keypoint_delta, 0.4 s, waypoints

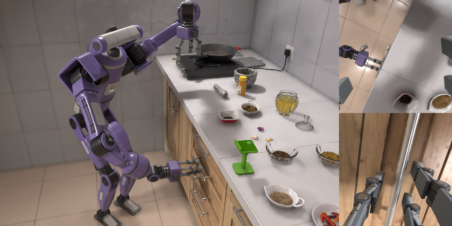R 151 1069 1355, 97 5 24, 5 -100 1, 36. L 91 516 1600, 0 100 0, 64 0 77, 128. Camera 1751, 0 47 88, 100 0 0

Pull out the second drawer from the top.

R508499503503466499499538498 L500500500
